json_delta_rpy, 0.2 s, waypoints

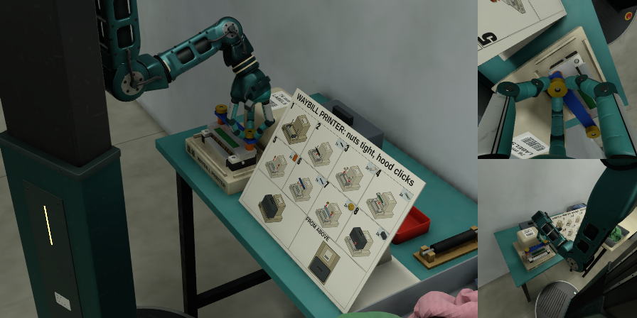R 325 -145 133, 0 1 -100, -5 100 1, 24, tips 0 -20 152, 18 10 152, -17 10 152. Base. Camera -843 -955 994, 68 49 -55, 59 -81 0

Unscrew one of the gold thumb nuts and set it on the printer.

{"arm": {"position": {"x": -0.7, "y": -0.9, "z": 0.5}, "rotation": {"roll": -0.2, "pitch": -0.1, "yaw": 25.7}, "grip": 0.06, "thumb": {"thumb_x": 0.0, "thumb_y": 7.4, "thumb_z": -3.0}, "index": {"index_x": -9.6, "index_y": -5.7, "index_z": -4.8}, "middle": {"middle_x": 8.7, "middle_y": -4.8, "middle_z": -4.4}}, "base": {"forward": 0.1, "left": 0.0, "turn_left": 0.0}}
